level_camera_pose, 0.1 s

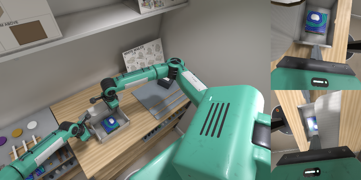R -93 772 474, -2 100 -1, -63 -1 77, 0. L -195 892 377, 40 86 31, 63 -1 -78, 0. Base. Camera 1799, 6 77 63, 100 -8 0
R477693368498600499437499577000 L451723344540586531563499422000 B500500500

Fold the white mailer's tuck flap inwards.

R487695375492599493437500578000 L443715339540586530563498422000
